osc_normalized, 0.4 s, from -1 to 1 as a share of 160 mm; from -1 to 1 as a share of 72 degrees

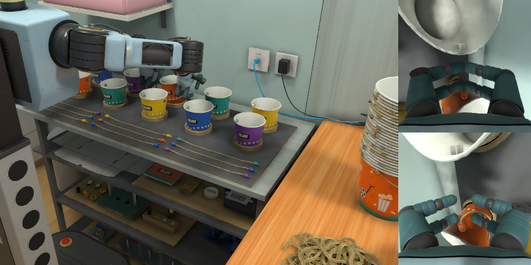R 651 -162 71, 50 9 -86, -87 7 -50, 21, tips 19 -19 109, 19 18 109, -19 18 109, -19 -18 109. L 652 20 78, 53 8 -84, 85 -6 53, 0, tips 19 4 110, 19 -7 111, -19 -7 110, -19 6 110. Base. Camera -575 -930 707, 75 44 -50, 52 -86 1

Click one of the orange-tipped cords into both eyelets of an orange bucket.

[-0.005, -0.009, 0.000, 0.000, 0.000, 0.000, 0.59, 0.000, 0.000, 0.000, 0.000, 0.000, 0.000, 0.000, 0.000, 0.000, 0.000, 0.000, 0.000, -0.004, -0.006, 0.001, 0.008, -0.006, 0.000, 1.00, 0.000, 0.000, 0.000, 0.000, 0.000, 0.000, 0.000, 0.000, 0.000, 0.000, 0.000, 0.000, 0.000, 0.000, 0.000]
